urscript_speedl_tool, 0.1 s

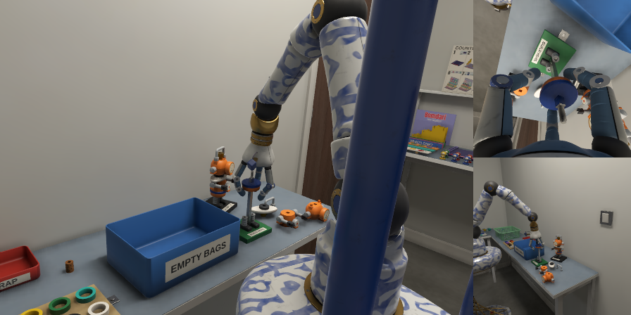R 71 370 926, -7 99 7, -70 -10 70, 44, tips 0 -30 147, 25 15 146, -26 15 146. Base. Camera 1305, 2 28 96, 100 -6 0

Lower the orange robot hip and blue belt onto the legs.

speedl(in_tool([0.008, -0.055, 0.054, -0.38, 0.00, 0.01]), a=5)
rq_move(175)
set_thumb([0.000, 0.000, 0.000])
set_index([0.000, 0.000, 0.000])
set_middle([0.000, 0.000, 0.000])
set_base([0.000, 0.000, 0.00])
